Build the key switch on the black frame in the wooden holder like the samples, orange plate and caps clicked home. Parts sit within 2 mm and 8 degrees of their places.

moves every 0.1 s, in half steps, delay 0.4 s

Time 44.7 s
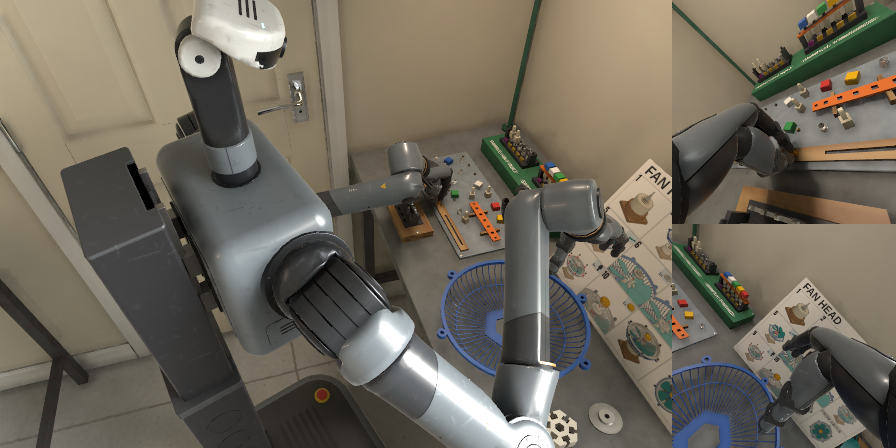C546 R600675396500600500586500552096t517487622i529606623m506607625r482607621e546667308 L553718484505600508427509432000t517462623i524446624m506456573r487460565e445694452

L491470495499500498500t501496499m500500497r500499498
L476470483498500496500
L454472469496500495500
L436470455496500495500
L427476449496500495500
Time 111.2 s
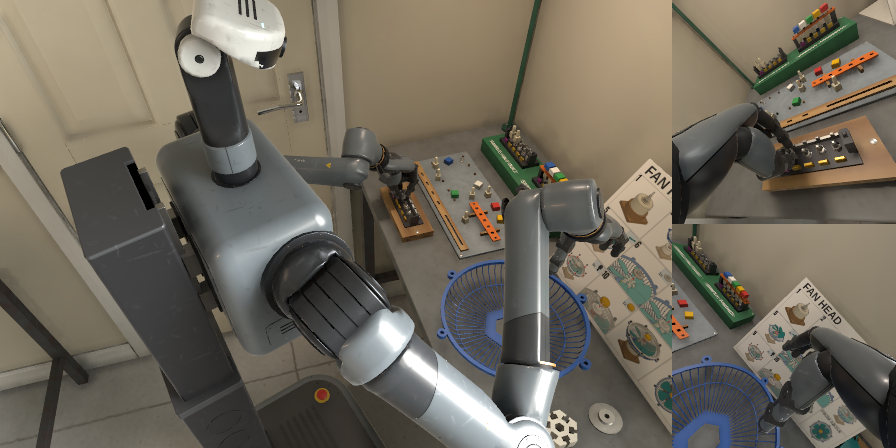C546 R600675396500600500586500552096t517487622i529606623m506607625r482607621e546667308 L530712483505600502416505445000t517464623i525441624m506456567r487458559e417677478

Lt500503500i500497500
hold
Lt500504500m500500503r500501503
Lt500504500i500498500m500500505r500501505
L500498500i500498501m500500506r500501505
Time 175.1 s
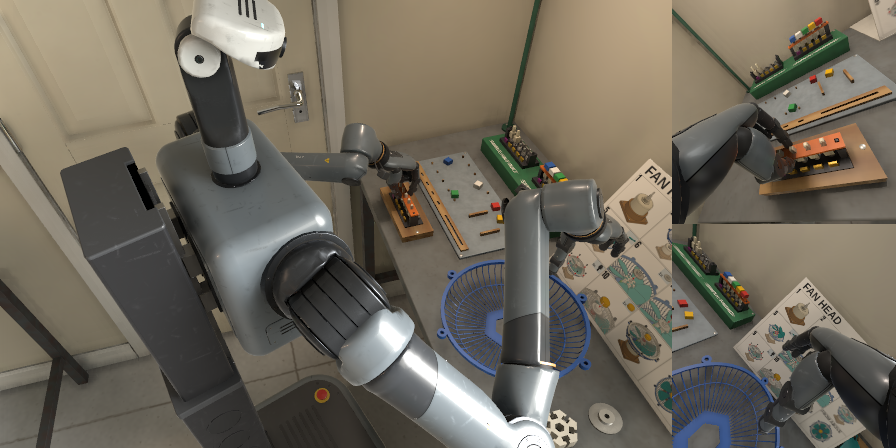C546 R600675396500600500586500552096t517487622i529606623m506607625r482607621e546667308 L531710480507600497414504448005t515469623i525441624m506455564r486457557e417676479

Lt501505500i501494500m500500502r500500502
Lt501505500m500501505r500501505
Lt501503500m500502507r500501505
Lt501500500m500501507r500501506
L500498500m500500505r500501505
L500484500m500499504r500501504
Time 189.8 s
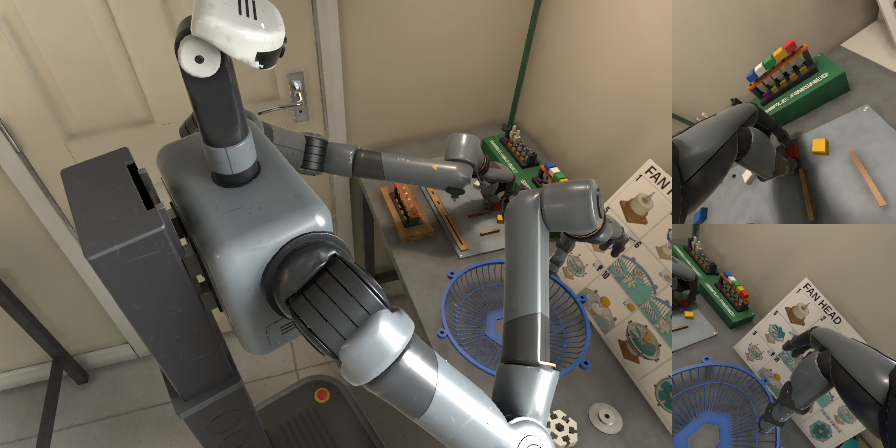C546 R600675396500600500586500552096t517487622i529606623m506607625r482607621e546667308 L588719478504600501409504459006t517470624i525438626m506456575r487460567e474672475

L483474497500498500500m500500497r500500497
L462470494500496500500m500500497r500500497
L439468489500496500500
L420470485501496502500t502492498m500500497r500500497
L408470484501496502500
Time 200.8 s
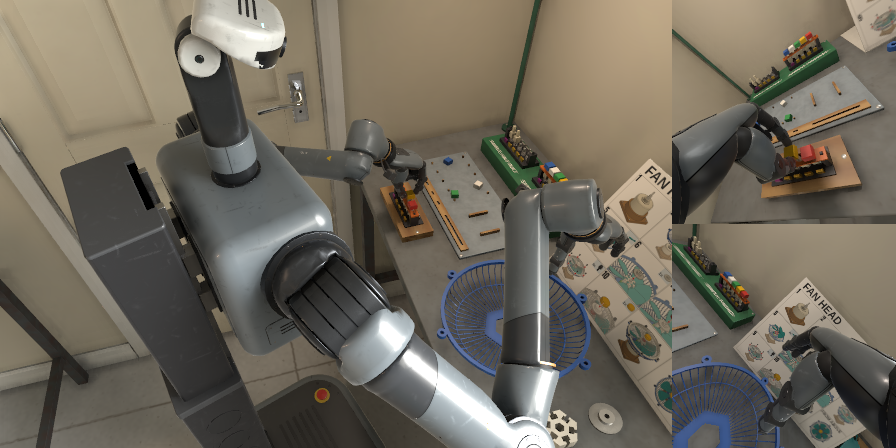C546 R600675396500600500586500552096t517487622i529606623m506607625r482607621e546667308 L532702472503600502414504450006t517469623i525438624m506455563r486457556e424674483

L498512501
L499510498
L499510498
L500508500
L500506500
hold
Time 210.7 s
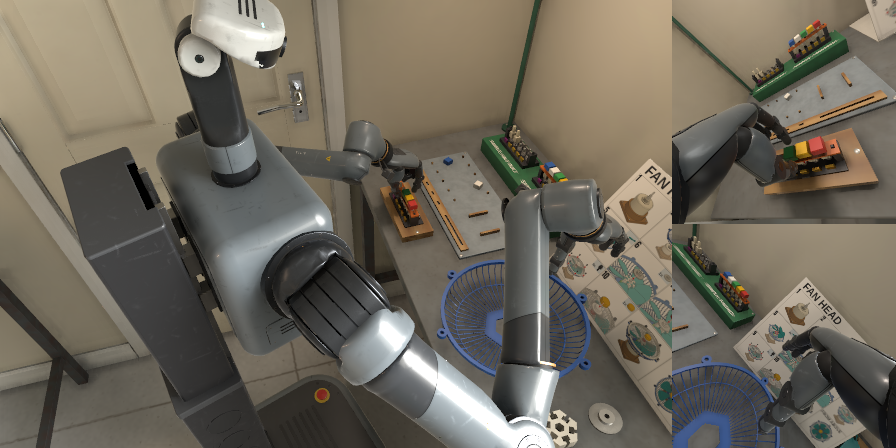C546 R600675396500600500586500552096t517487622i529606623m506607625r482607621e546667308 L531705478503600502415504447014t517475623i525433625m506457573r487460565e421673483

L574488529499536498500
L585500535499538498500
L590510535499538498500
L591516537499536498500
L591522537499536498500
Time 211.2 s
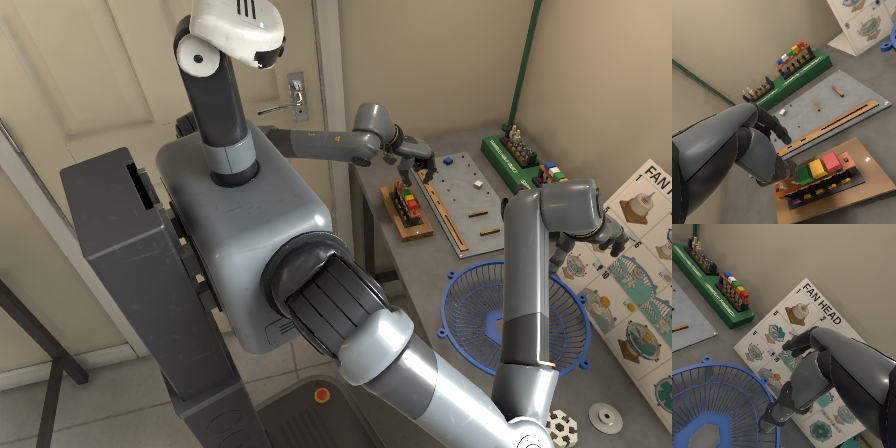C546 R599675396500600500586499552096t517487622i529606623m506607625r482607621e546667308 L542700482503600501404504472014t517475623i525432625m506456575r487460566e429668490

L591528537499536498500
L588532536502536499500
L583536534502538499500
L568538527500538500500
L546538518499536498500
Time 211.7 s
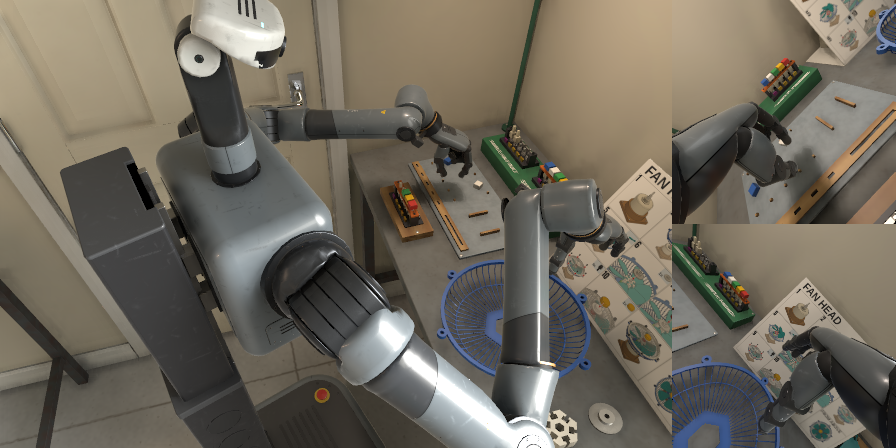C546 R599675396500600500586500552096t517487622i529606623m506607625r482607621e546667308 L567704492503600499400503507014t517475623i525432625m506456575r487460566e452662493

L526532508501530497500
L510520502
hold
L498502501
hold
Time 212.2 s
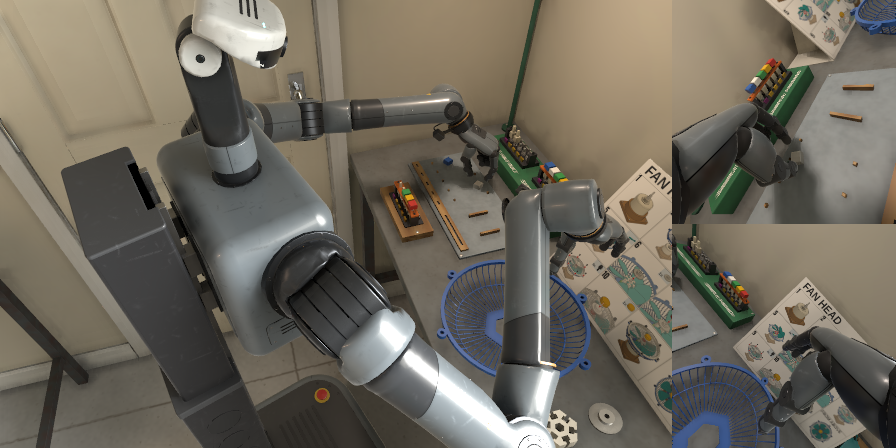C546 R600676396500600500586500552096t517487622i529606623m506607625r482607621e546667307 L582714498503600497408504539014t517475623i525432625m506456575r487460566e475657487

hold
hold
hold
L499508498500502500500
L499518498501502502500
L502520499501502502500
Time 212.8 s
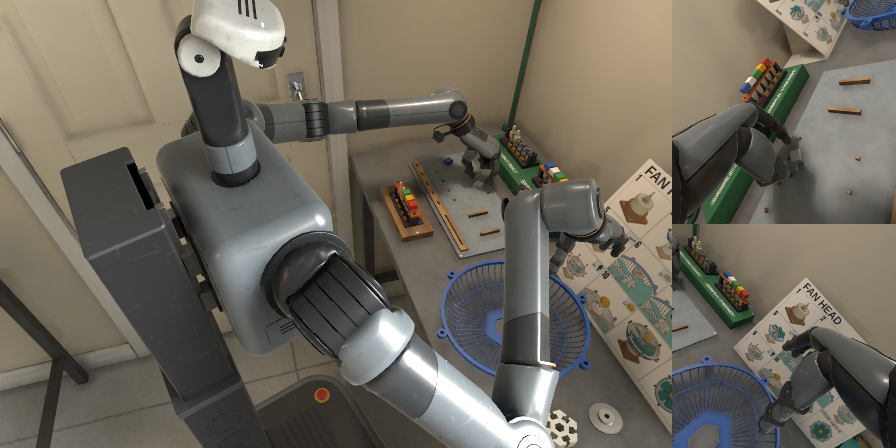C546 R600676396500600500586500552096t517487622i529606623m506607625r482607621e546667308 L583715498503600498408504540014t517475623i525432625m506456575r487460566e476657486

L500514500
L500510500
L500510500
hold
hold
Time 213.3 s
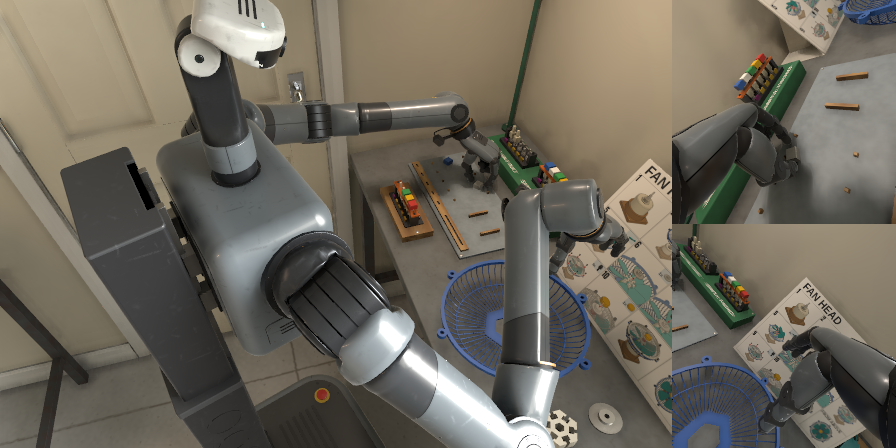C546 R600676396500600500586500552096t517487622i529606623m506607625r482607621e546667308 L583718498502600498409503541014t517475623i525432625m506456575r487460566e477658485

hold
Lt500499500i500502500
Lt501495500i500505499m500500498r500500499
Lt501492499i500508498m500500497r500500497
Lm500500497
L500500500t500495499m500500497r500500497
Lt500495499i500504499m500500497r500500497
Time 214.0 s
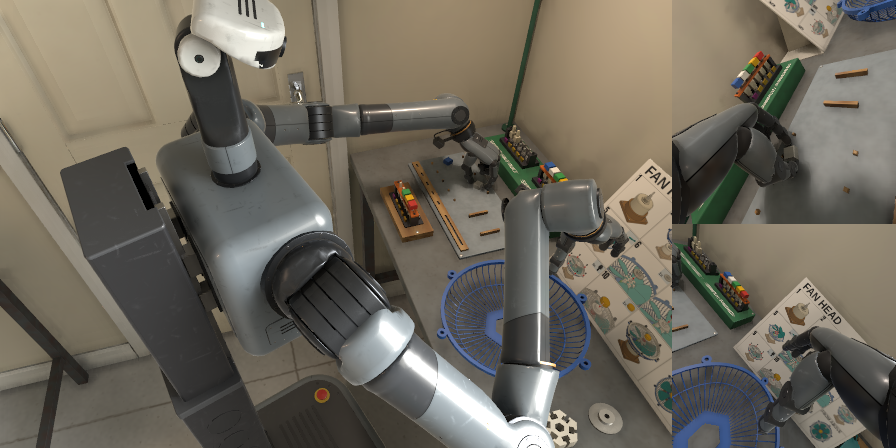C546 R599675396500600500586500552096t517487622i529606623m506607625r482607621e546667308 L583719498502600498409503541013t517474623i525434625m506456575r487460566e478658484

L500490500m500500497
L500474500i500505499m500500497r500500497
L493466499500492500500t501495499m500500497r500500497
L483468497500478500500m500500497
L463472491500468500500m500500497r500499498
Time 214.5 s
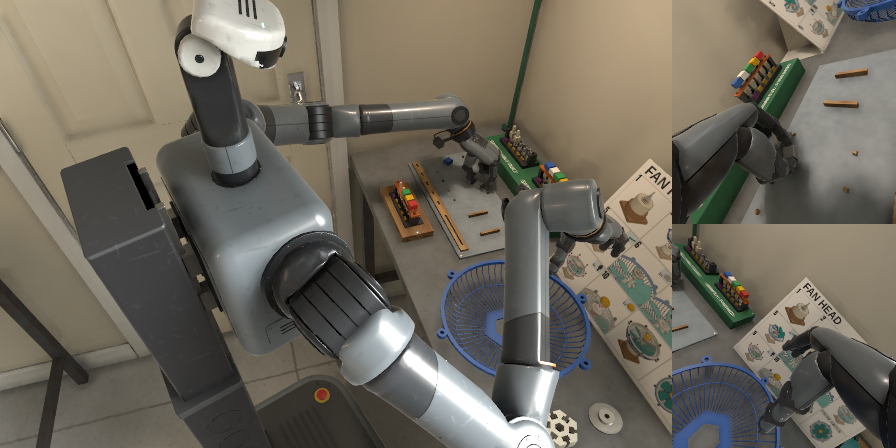C546 R600676396500600500586500552096t517487622i529606623m506607625r482607621e546667308 L583719498502600498409503541006t517469623i525438624m506456570r487459562e477658484

L441472484499464498500i499505499m500500497r500499498
L423472477499464498500m500499498
L412474473500464500500
L407474471498462501500t502494499i500506499m500499499r500499499
L407476471498462501500
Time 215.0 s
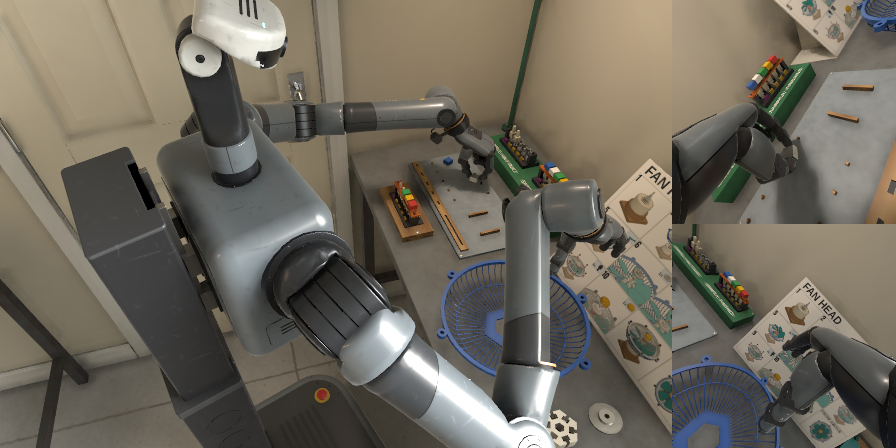C546 R600676396500600500586500552096t517487622i529606623m506607625r482607621e546667307 L575711496503600499402503521006t516469623i525439624m506456565r487459558e462660491

L407478473500464500500e409502499
L406482474500464500500t501493499i499507498
L411484476499464503500
L416488478499464503500
L431492482501464502500
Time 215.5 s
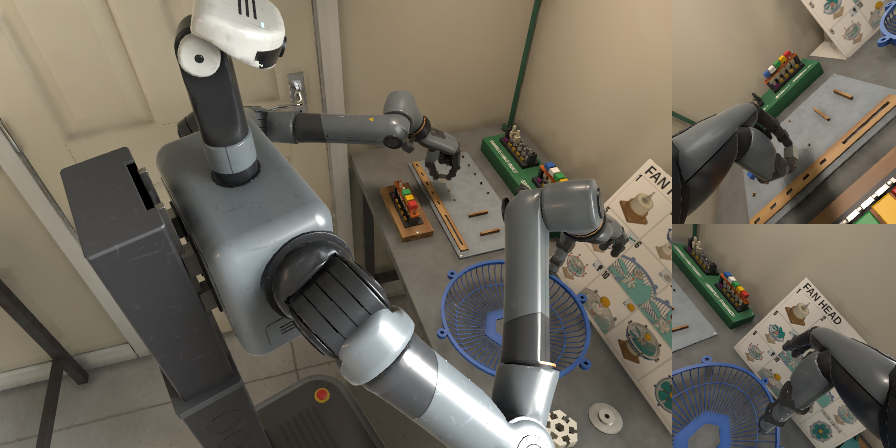C546 R600675396500600500586500552096t517487622i529606623m506607625r482607621e546667308 L553704489504600500401504490006t517469623i525439625m506455563r486458556e440664493

L454496487501464502500
L476500496499472503500
L491506500499486503500
L498506501
L500504500
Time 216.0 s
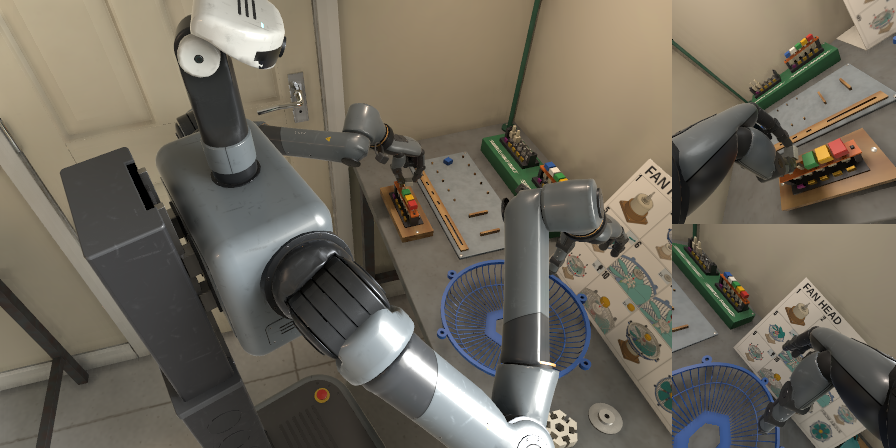C546 R599675396500600500586500552096t517487622i529606623m506607625r482607621e546667308 L531700483505600502411505455006t517469624i525439625m506455563r486458556e418666489

hold
hold
hold
hold
L500502500
L500508500500498500500
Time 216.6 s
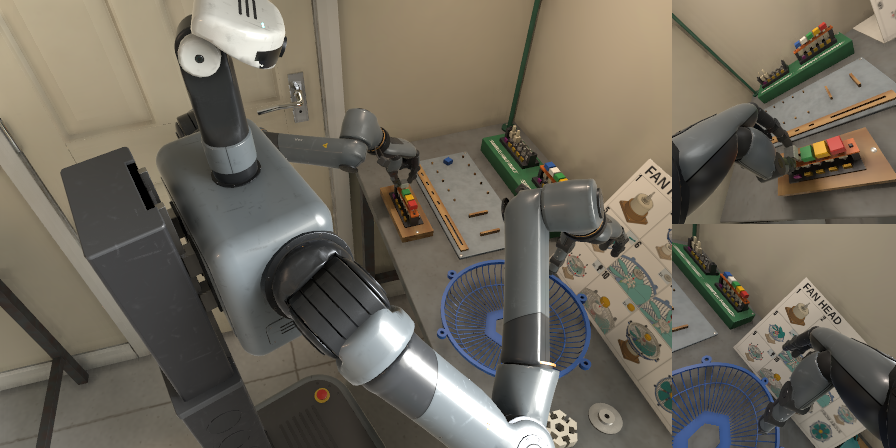C546 R600675396500600500586500552096t517487622i529606623m506607625r482607621e546667308 L530701483503600502414504449006t517469624i525439625m506455563r486458556e418667488

L498512501
L498512501502498499500
L500510500
L499510498
L500508500
L500504500
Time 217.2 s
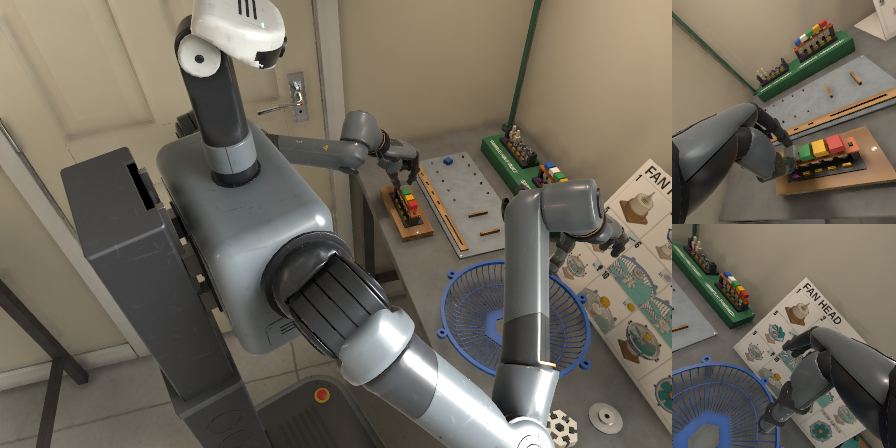C546 R600675396500600500586500552096t517487622i529606623m506607625r482607621e546667308 L530703483503600502414504449006t517469624i525439625m506455563r486458556e418668487

Lt502493498i499508497
hold
hold
hold
Li500506498
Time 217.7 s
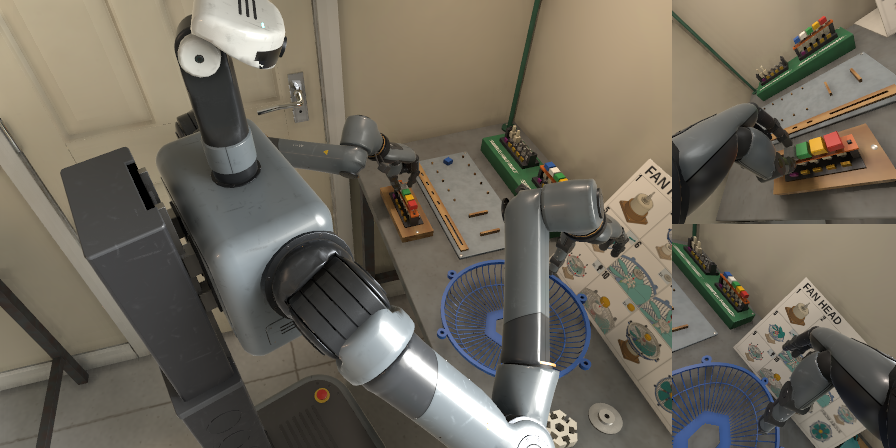C546 R600675396500600500586500552096t517487622i529606623m506607625r482607621e546667308 L530705483504600502415505448006t517469624i525439625m506455563r486458556e418669486

Lt501497499i500502499
Lt500501500i500499500
hold
Lt500502500i500499500
Lt500502500i500498500
Lt500504500i500496500
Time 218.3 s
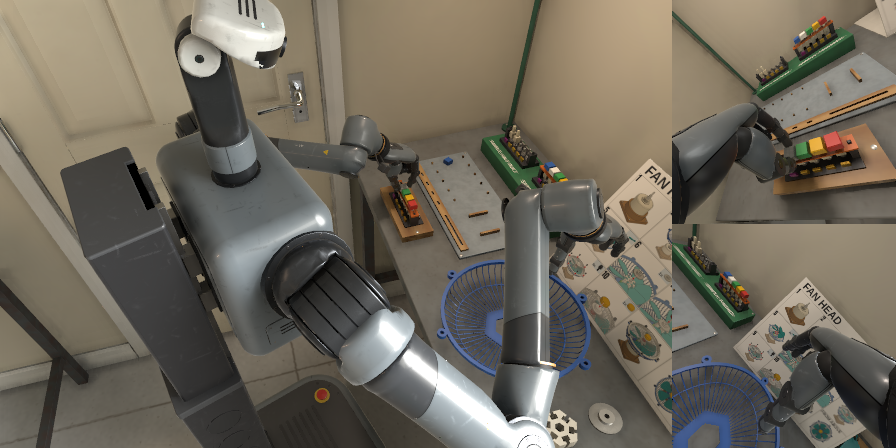C546 R600675396500600500586500552096t517487622i529606623m506607625r482607621e546667308 L530705483504600502415505448007t517470623i525439624m506455563r486458556e418669486

Lm500501502r500501502
Li500497500m500501505r500501505
Lm500500506r500501505
Li500498500m500500506r500501506
L500498500m500500506r500501505
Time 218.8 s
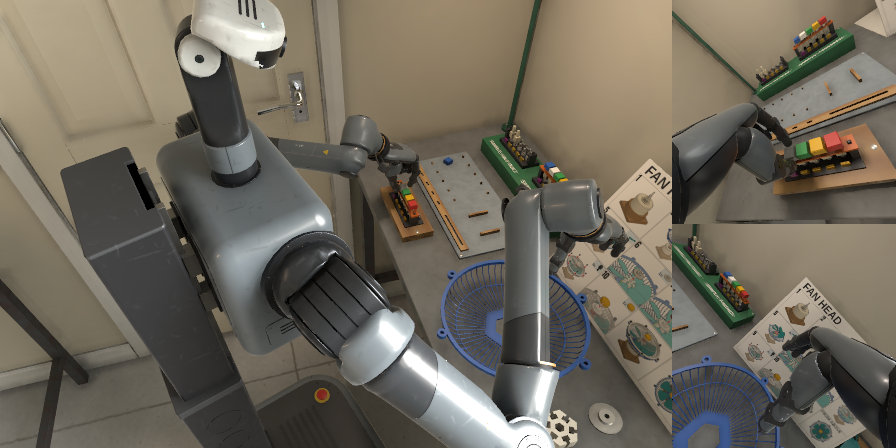C546 R600675396500600500586500552096t517487622i529606623m506607625r482607621e546667308 L530705483504600502415505448011t517473624i525436624m506455563r486458556e418669486

L500494500m500501505r500501504
L505480506500494500500r500500503
L515466517500486500500
L530468535500482500500m500500501
L544478550498482501500
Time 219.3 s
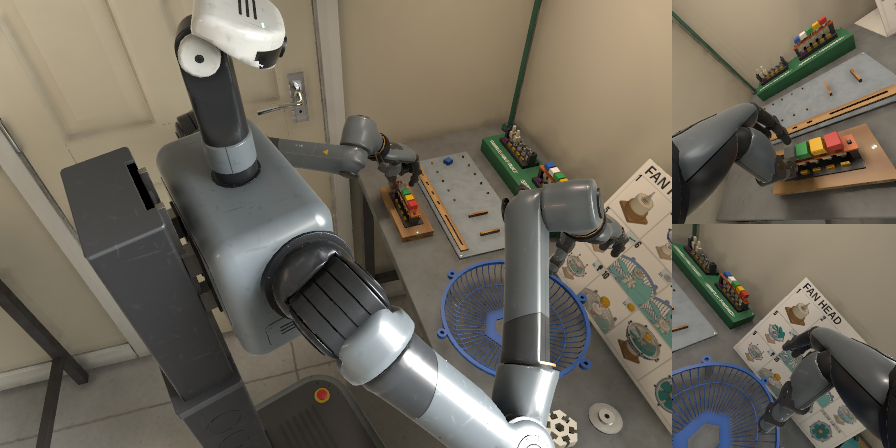C546 R600675396500600500586500552096t517487622i529606623m506607625r482607621e546667308 L530705483504600502415504448015t517475624i525433625m506456571r487460564e418669486

L554490563498482501500e560498514
L560500571500482500500e563498512
L561512573502482499500e564500505
L563520572502482499500e566502499
L563526572501480497500e567500497
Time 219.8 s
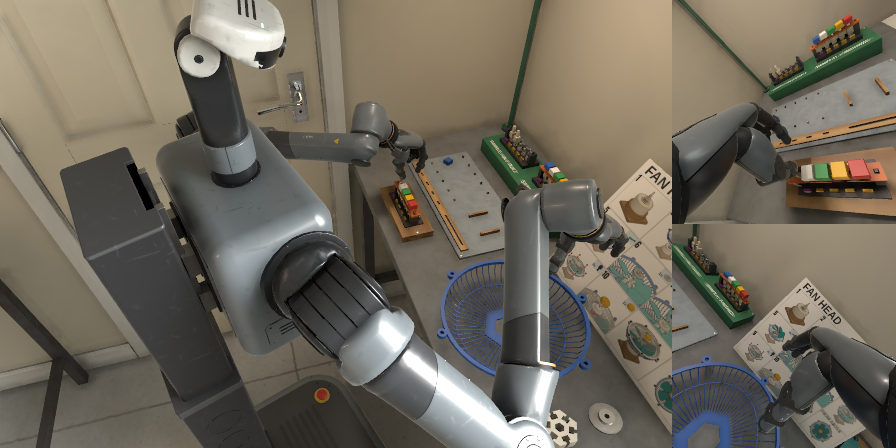C546 R599675396500600500586500552096t517487622i529606623m506607625r482607621e546667308 L536699490503600502421504439015t517475624i525432625m506456575r487460567e426669488

L563532572499480498500
L557538568500482500500
L552540564502482499500
L540542547504482498500
L525542530502482499500
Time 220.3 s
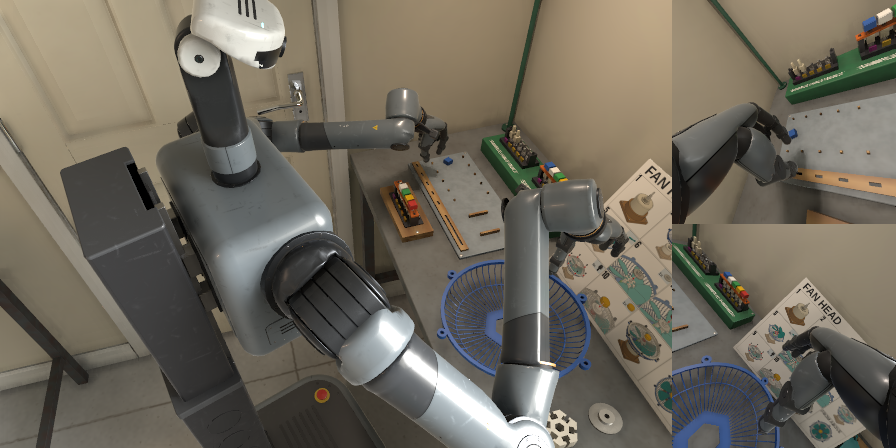C546 R600675396500600500586500552096t517487622i529606623m506607625r482607621e546667308 L553702510503600502433504426015t517475624i525432625m506456575r487459567e444669489

L511532515502488499500
L504518505
hold
hold
hold
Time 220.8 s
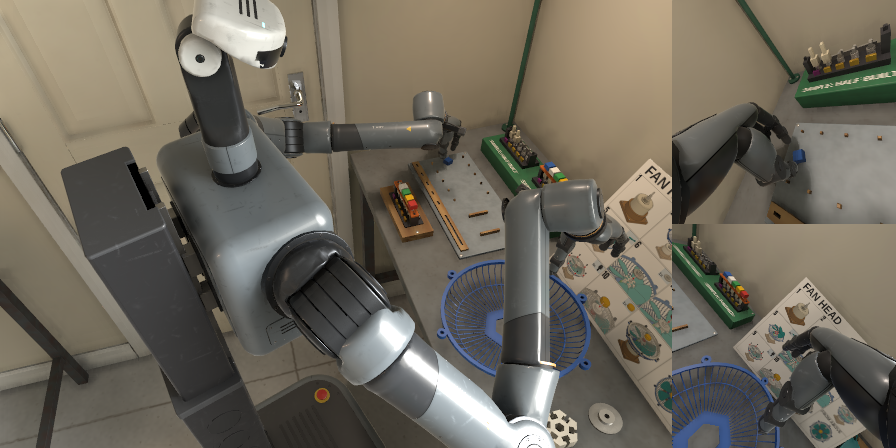C546 R600676396500600500586500552096t517487622i529606623m506607625r482607621e546667307 L565712524502600502447503415015t517475624i525432625m506456575r487459567e461669486

hold
hold
L497510499500506500500
L497518499499512498500
L498520501
L500514500500504500500
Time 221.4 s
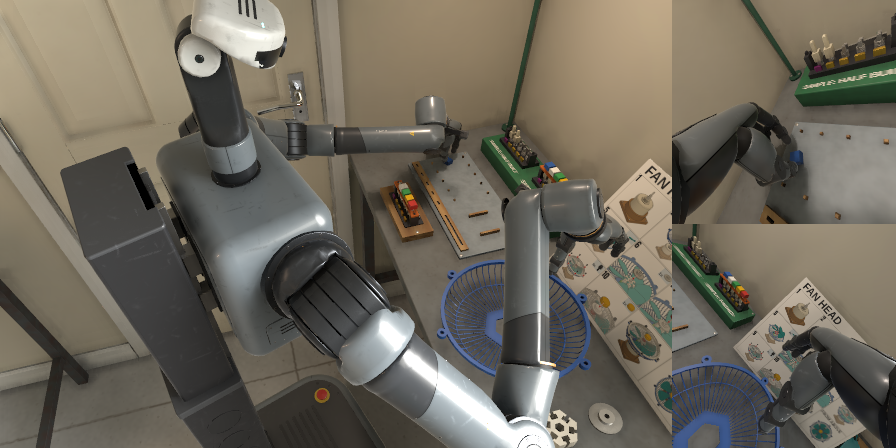C546 R600675396500600500586500552096t517487622i529606623m506607625r482607621e546667308 L566714525503600503449504414015t517475624i525432625m506456575r487459567e462669485

L499512498
L500508500
L500504500
L500502500
hold
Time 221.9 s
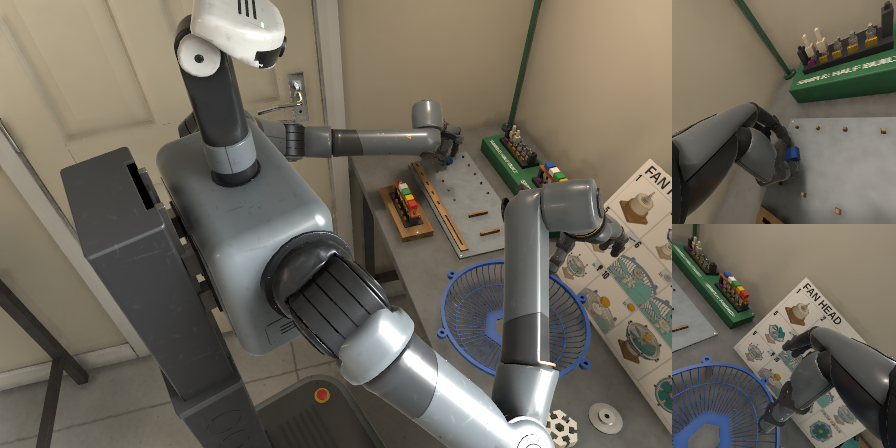C546 R600675396500600500586500552096t517487622i529606623m506607625r482607621e546667308 L565718525503600503444504418015t517475624i525432625m506456575r487459567e460670484

hold
Lt500499500i500499500
L500500500t501495499i500503499m500500499r500500499
Lt501492499i500506499m500500497r500500497
Li500506499
Lt501495499i500505499m500500497r500500497
Lt500496499i500504499m500500497r500500497
Lt500496499m500500497r500500497
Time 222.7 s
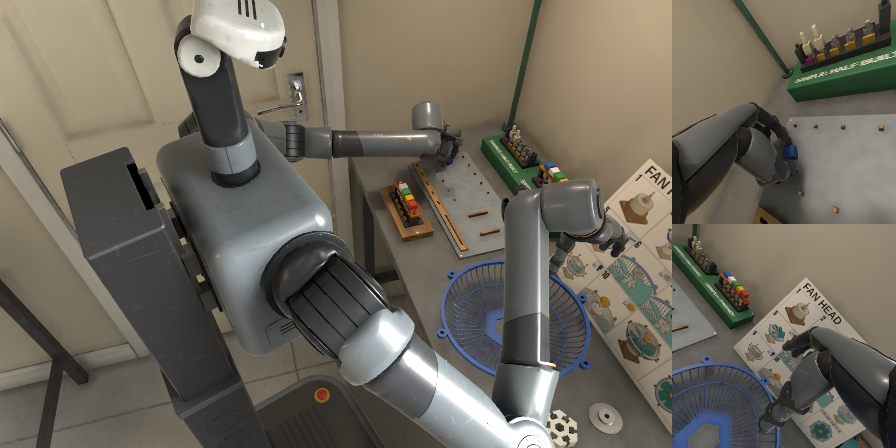C546 R600676396500600500586500552096t517487622i529606623m506607625r482607621e546667308 L565719525503600503444504418010t517471623i525435624m506456574r487459566e461670484

L500498500m500500497r500500497
L500492500i500504499m500500497r500500497
L497484499t501496499m500500497
L489474490500508500500m500500497r500499497
L478468477500516500500m500500497
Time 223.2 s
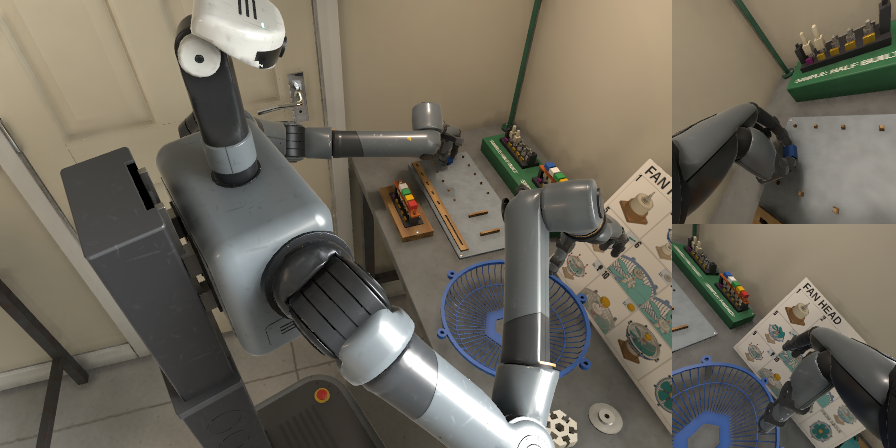C546 R600675396500600500586500552096t517487622i529606623m506607625r482607621e546667308 L565719525503600503444504418005t517468623i525437624m506456569r487459561e461670484

L456464459500520500500e437498521
L438462441500520500500m500499498r500499499e418498519
L429464430500520500500i500504499e413498513
L427466426498520501500e415496507
L424470425498520501500e417490506
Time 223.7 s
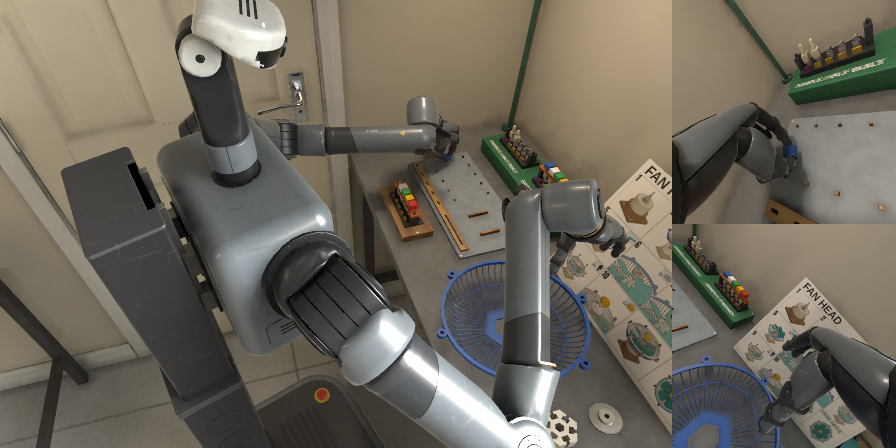C546 R600676396500600500586500552096t517487622i529606623m506607625r482607621e546667308 L562713521503600503437504422005t517468623i525437624m506456565r487458557e456670486

L424472425498520501500
L426476429499518503500
L433482434499518503500
L449488449498520501500
L468494466498520501500
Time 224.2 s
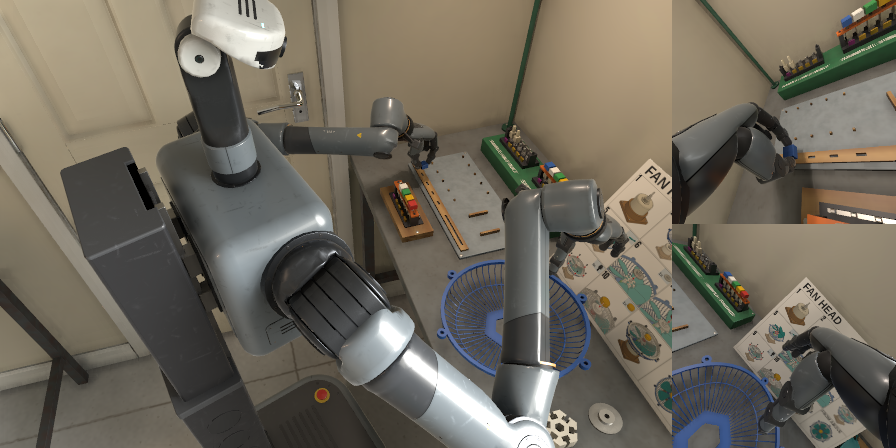C546 R600676396500600500586500552096t517487622i529606623m506607625r482607621e546667308 L542704502505600503424505435006t517468623i525437624m506455563r486458557e433669490

L484500485
L496506497
hold
L500502500
hold
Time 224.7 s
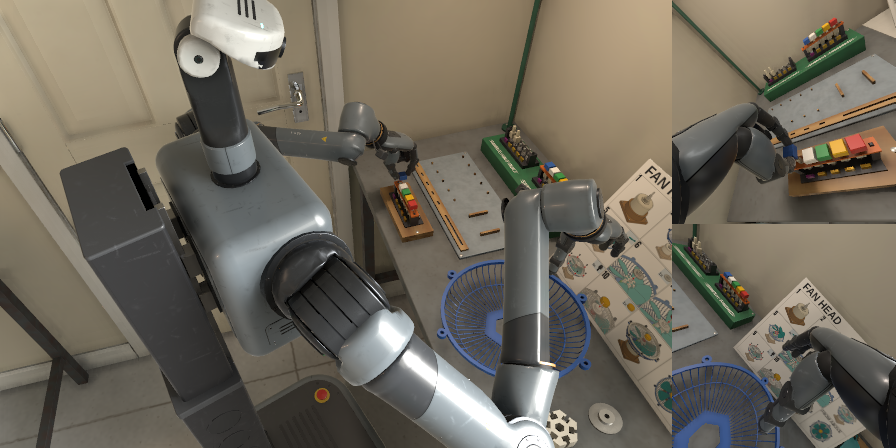C546 R599675396500600500586500552096t517487622i529606623m506607625r482607621e546667308 L529701488504600502414505449006t517468623i525437624m506455563r486458556e417665489

hold
hold
hold
L499504498
L498510496501500502500
L496512497501498502500
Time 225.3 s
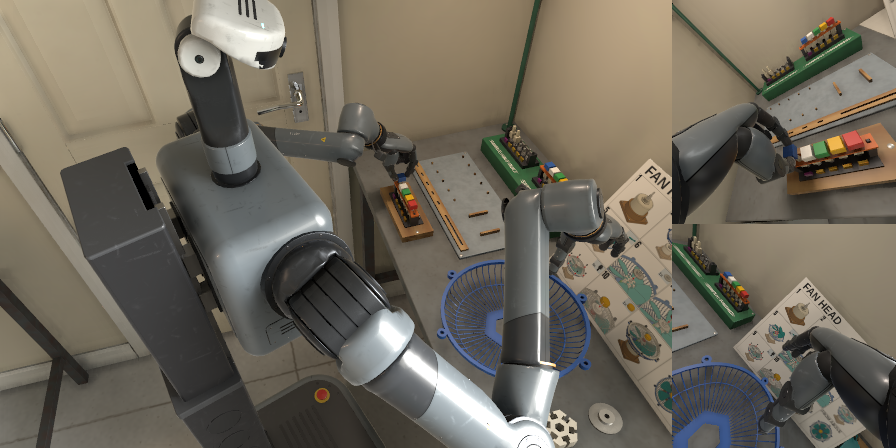C546 R600675396500600500586500552096t517487622i529606623m506607625r482607621e546667308 L529701488504600501414504449006t517468623i525437624m506455563r486458557e416664489

L498510501
L500510500
L500510500
L500508500
hold
hold
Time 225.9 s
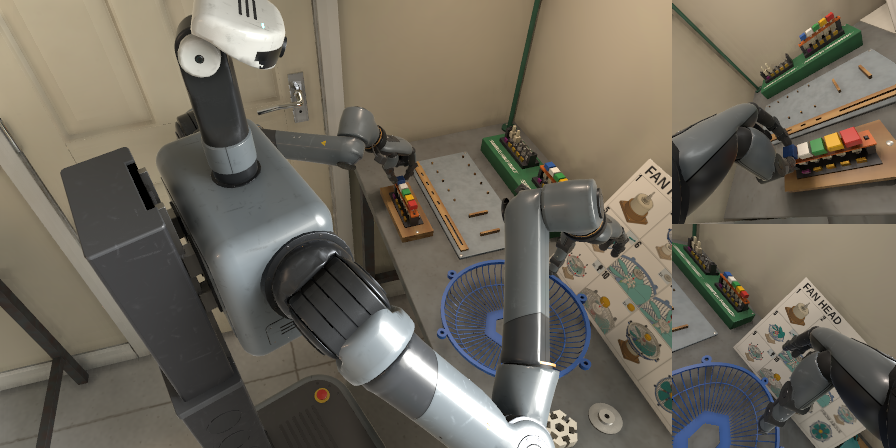C546 R600675396500600500586500552096t517487622i529606623m506607625r482607621e546667308 L528704488503600502414503448006t517468623i525437624m506455563r486458556e416665488

hold
Lt501497500i500503500
Lt500499500i500501500
Lt500501500i500499500
Lt500502500i500498500
Lt500502500i500498500
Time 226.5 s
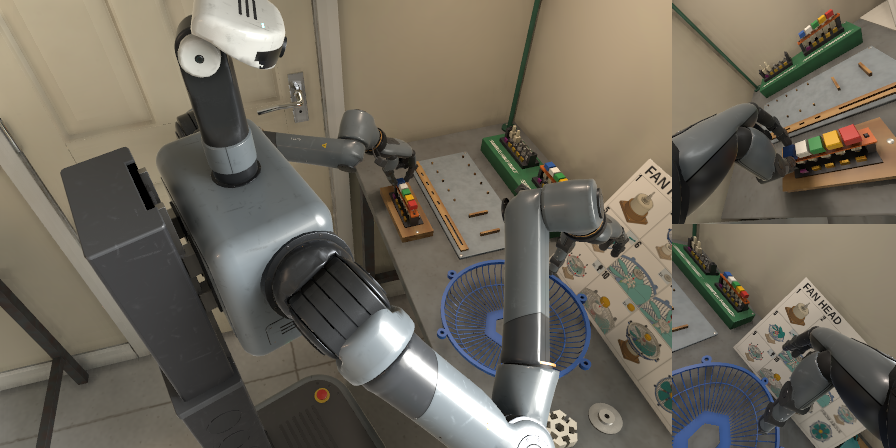C546 R600675396500600500586500552096t517487622i529606623m506607625r482607621e546667308 L528705488503600502414503448006t517468623i525437624m506455563r486458556e416666488

Lt500502500i500498500
Lt500504500i500498500m500501504r500501503
Lt500505500i500497500m500501507r500501505
Li500497501m500501508r500501505
Lt500503501m500500506r500501506
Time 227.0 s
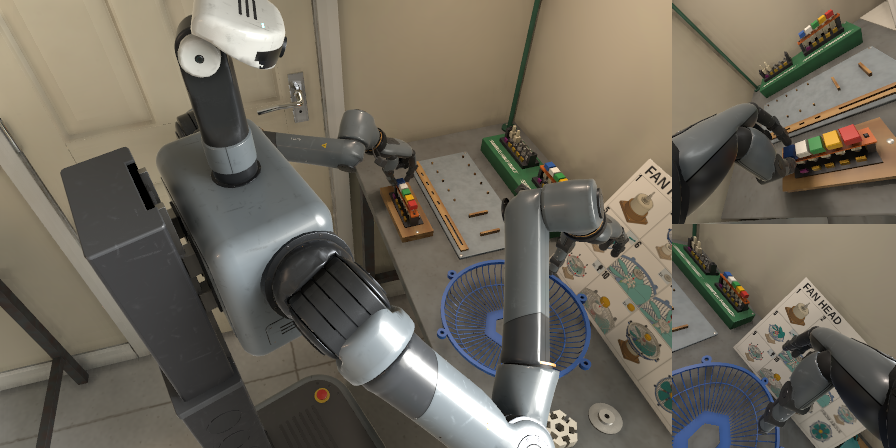C546 R600675396500600500586500552096t517487622i529606623m506607625r482607621e546667308 L528705488503600502414503448009t517470623i525435624m506455563r486458557e416666488

L500496500m500500505r500501505
L500484500r500501504
L500474500
L500468500r500500501
L500474500
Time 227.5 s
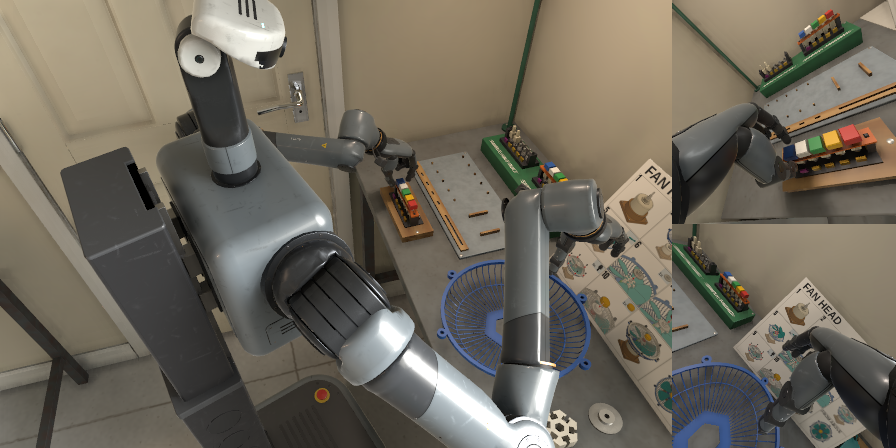C546 R600675396500600500586500552096t517487622i529606623m506607625r482607621e546667308 L528705488503600502414503448016t517476623i526431625m506456572r487459563e416666488

L500486500
hold
hold
Li500499500
Lt509496500i501491501m500500504r500500501
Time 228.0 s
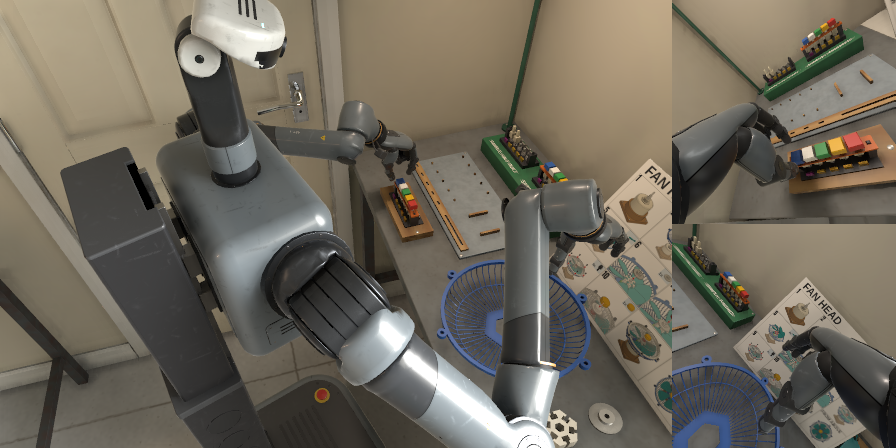C546 R600675396500600500586500552096t517487622i529606623m506607625r482607621e546667308 L528699488503600502414504448017t517477624i526431625m506456575r487460566e416664489

Lt536479495i503471498m500494524r500500513
Lt550460481i506444485m500457549r499482542
Lt542444464i506444478m500405532r495435549
Lt508439456i505457474m500399501r492405522
Lt489456467i502480484m500433477r492414488
Lt490481486i501494495m500485491r496462484
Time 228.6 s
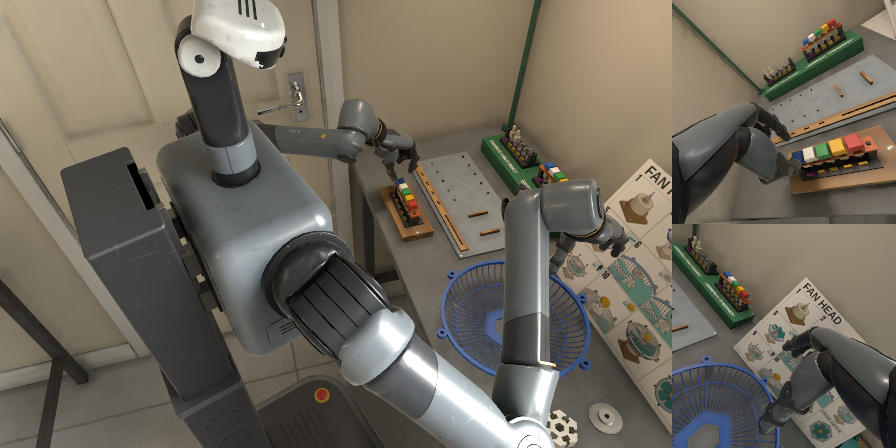C546 R600675396500600500586500552096t517487622i529606623m506607625r482607621e546667308 L528699488503600502414503448017t529472624i527420626m506457582r487460570e416664489

Lt493496498i499508508m500503502r499490492
Lt497511508i496534524m500534518r502514510
Lt490524512i493565527m500580506r506558515
Lt480537510i492575516m500592473r508591487
Lt468545499i494561502m500566454r506578456
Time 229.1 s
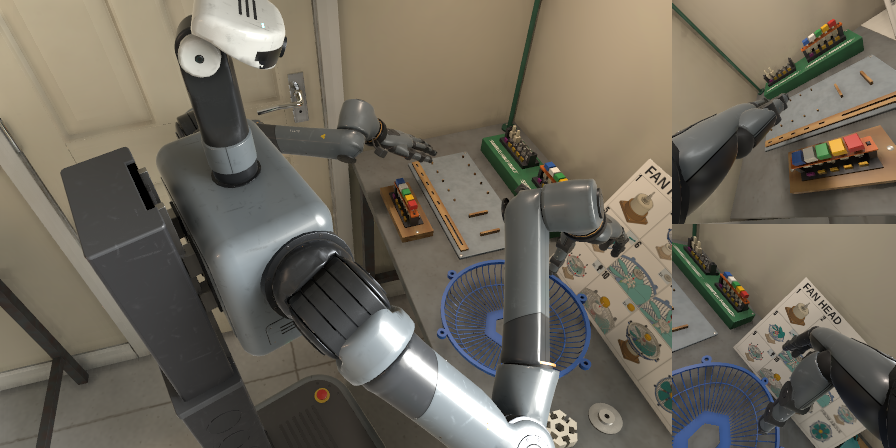C546 R600675396500600500586500552096t517487622i529606623m506607625r482607621e546667308 L528699488503600502414503448028t562400576i533359599m506351606r479362603e417664489

Lt473534494i497532496r503539453
Lt484518495i499513497
Lt491507494i500499500m500501494
Lt490505494i500495502m500500496r500500495
L497500499502504495500t491504496
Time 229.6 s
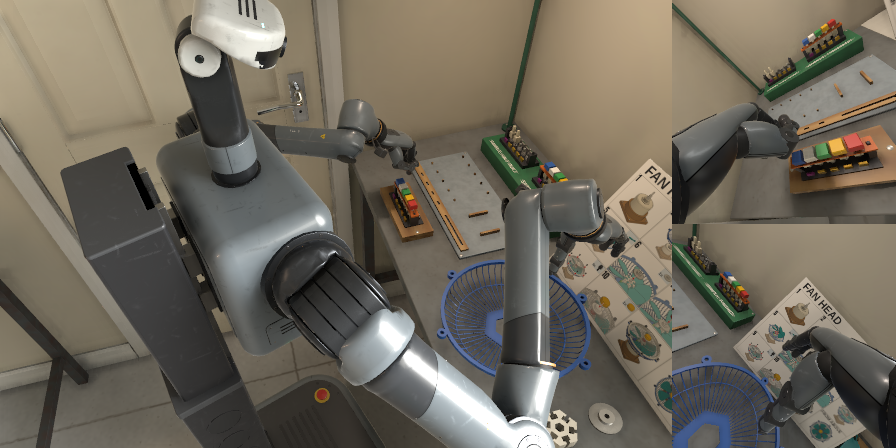C546 R600675396500600500586500552096t517487622i529606623m506607625r482607621e546667308 L528699488503600502414503448000t537442587i524447626m506454586r487457584e416664489

L496500500505508487500t491503494i501492504e468492493
L493502499505510482500t491504496i501493503
L491502500506512480500t492503496i501492503
L493502499506512480500t492504496
L494502501504510480500i501490504
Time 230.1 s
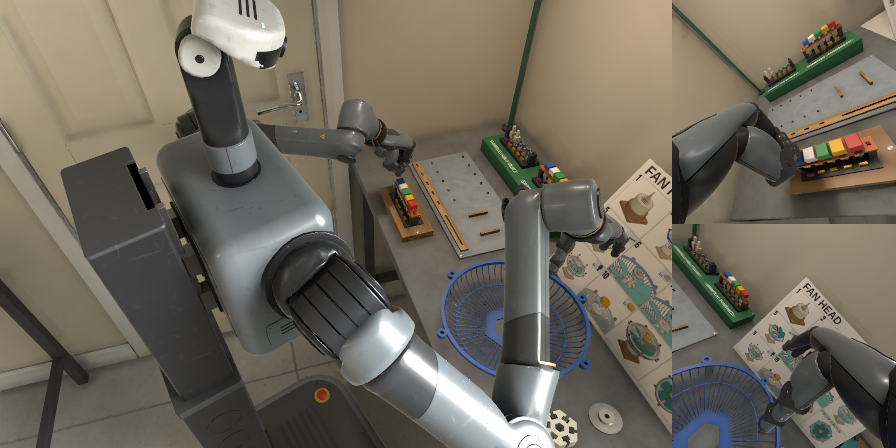C546 R600676396500600500586500552096t517487622i529606623m506607625r482607621e546667308 L528699488506600503414506450000t534454586i523462620m506456575r487460567e413663489

L494504501504510480500t493503496i501489505
L494504501505510482500i501488505
L496502500505506487500t493503496
L498500501502502495500t493504496
L500502500t494503496i501487505
